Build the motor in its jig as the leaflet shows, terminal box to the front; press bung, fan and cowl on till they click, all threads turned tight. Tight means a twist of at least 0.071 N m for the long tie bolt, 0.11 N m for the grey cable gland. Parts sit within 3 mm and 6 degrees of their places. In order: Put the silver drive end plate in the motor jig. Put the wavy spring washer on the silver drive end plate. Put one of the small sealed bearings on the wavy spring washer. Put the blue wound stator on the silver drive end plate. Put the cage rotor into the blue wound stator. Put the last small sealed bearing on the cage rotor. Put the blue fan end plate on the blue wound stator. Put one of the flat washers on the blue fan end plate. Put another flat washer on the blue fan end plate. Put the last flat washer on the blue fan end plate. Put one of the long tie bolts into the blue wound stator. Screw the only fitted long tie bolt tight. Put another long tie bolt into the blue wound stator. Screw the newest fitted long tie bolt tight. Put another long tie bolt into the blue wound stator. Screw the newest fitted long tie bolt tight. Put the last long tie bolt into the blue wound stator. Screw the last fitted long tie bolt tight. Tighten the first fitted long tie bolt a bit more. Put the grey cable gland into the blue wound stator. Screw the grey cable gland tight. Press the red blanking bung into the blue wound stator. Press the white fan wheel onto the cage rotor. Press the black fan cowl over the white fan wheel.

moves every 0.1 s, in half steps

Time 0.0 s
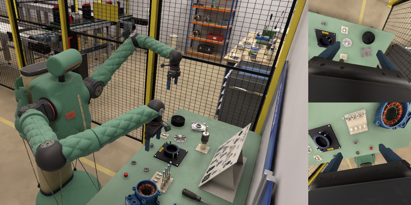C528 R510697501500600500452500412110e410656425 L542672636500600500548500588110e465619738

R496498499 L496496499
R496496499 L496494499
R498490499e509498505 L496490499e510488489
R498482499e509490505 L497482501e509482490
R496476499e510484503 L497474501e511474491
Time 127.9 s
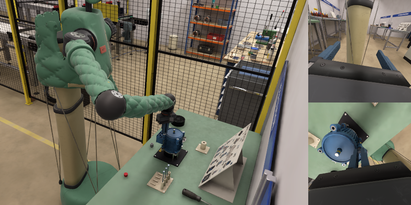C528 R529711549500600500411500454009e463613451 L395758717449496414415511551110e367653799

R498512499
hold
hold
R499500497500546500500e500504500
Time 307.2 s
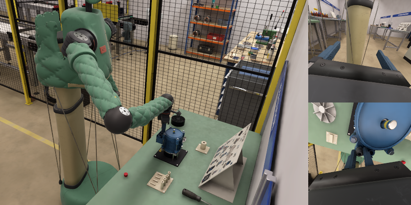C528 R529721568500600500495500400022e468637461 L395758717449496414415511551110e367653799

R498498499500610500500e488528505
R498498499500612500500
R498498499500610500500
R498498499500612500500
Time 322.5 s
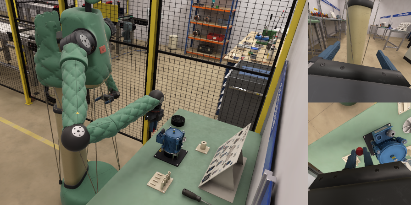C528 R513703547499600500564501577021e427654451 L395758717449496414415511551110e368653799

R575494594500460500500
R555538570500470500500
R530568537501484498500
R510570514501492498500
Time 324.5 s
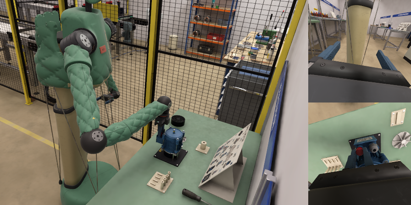C528 R524721559499600499547501588021e442668465 L395758717449496414415511551110e368653799

R498510499
hold
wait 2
R497504497
R497510497
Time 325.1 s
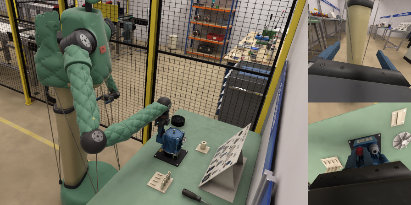C528 R524722559499600500548501588021e441669465 L395758717449496414415511551110e368653799

R497514497
R497518497
R499520497
R499518497
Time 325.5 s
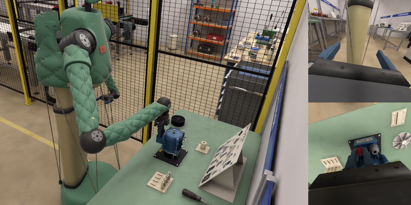C528 R524722559499600500547501588021e441669465 L395758717449496414415511551110e368653799

R499512497
R499508497
R499502497
R497498497
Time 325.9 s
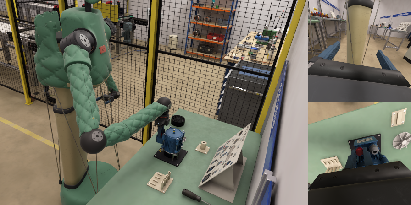C528 R524722559499600500547501588021e441669465 L395758717449496414415511551110e368653799

hold
hold
R499498497500500500510
R499498497500500500507
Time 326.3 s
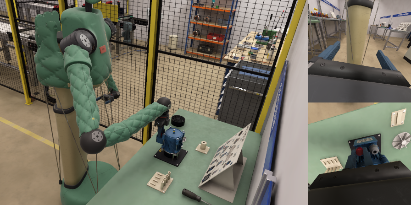C528 R524722559499600500547500588021e441669465 L395758717449496414415511551110e368653799

hold
hold
hold
hold
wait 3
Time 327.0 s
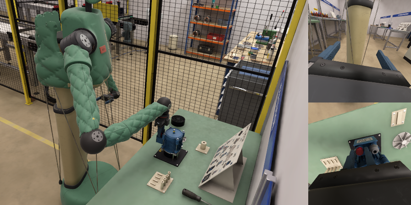C528 R524722559499600500547501588028e441669465 L395758717449496414415511551110e368653799

R498472499
R498444499500498500500
R503414505500494500500
R514402515500486500503e546470500
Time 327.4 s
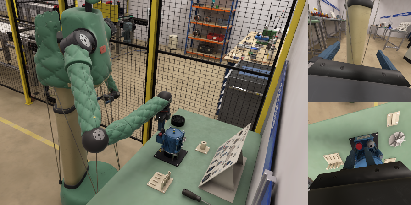C528 R525709560499600500545501589028e444666464 L395758717449496414414511551110e368653799

R540430540500464500500
R562478562500444500506
R576506577500432500500
R578514578500428500500
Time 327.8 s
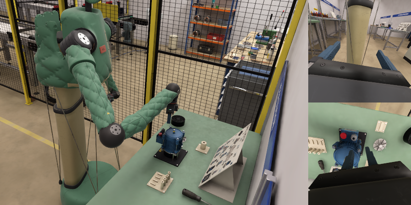C528 R538705574499600499505501600034e461664472 L395758717449496414415511551110e368653799

R577520580500428500500
R574528577503430499500
R572548576503432499500
R565568565501438498500
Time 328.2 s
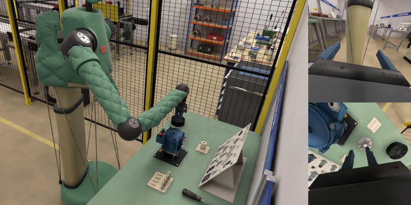C528 R555713591499600499455500589034e479664487 L395758717449496414415511551110e367653799

R554588555501450498500
R538602540503464499500
R522600522503476499500
R510588509501488498500
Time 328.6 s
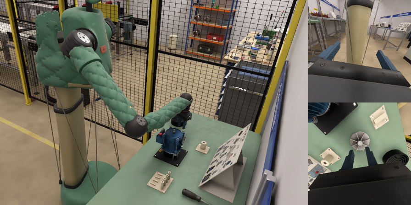C528 R563734598499600499435500576034e486668498 L395758717449496414415511551110e367653799

R501570503501494498500
R498550499
R499524497
hold
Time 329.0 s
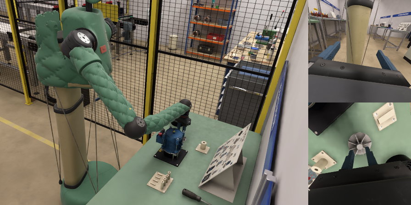C528 R563743599500600500433500575034e485672501 L395758717449496414414511551110e367653799

hold
hold
R500518500
R501538503
R499544502
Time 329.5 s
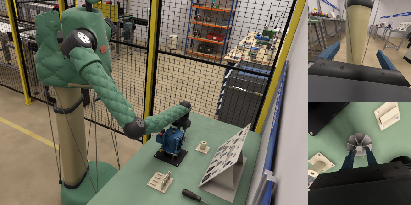C528 R563748599499600500434500575034e484673503 L395758717449496414414511551110e367653799

R498532499501500498466
R499518497
hold
hold
hold
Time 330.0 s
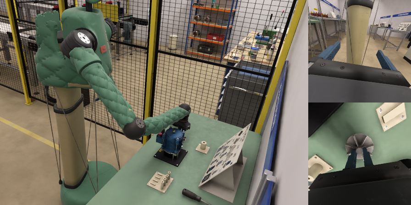C528 R563752599500600500434500575020e484675504 L395758717449496414415511551110e367653799

hold
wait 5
R498472499500498500500
R497442497
R496410492500496500500
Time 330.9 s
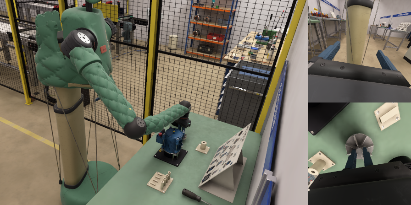C528 R563744599500600500433500574020e484673502 L395758717449496414415511551110e367653799

R492392487500492500500
R489376475500486500500
R485372462499478502500
R477384448499468502500
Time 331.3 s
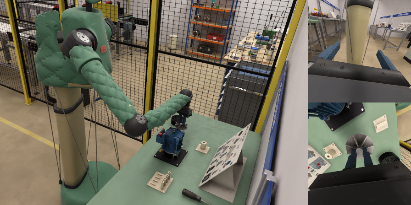C528 R561719593500600499424501565020e486663493 L395758717449496414414511551110e367653799

R471390434499458502500
R464406417501448503500
R458416402502440501500
R454436395500436500500
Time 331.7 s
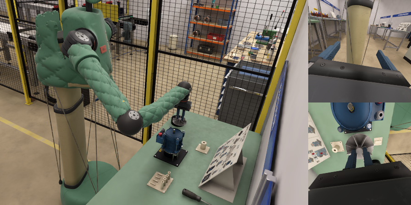C528 R553701576501600500405501531020e480648476 L395758717449496414414511551110e367653799

R453448392499432502500
R457468400499436502500
R462490416499448502500
R476512446500466500500
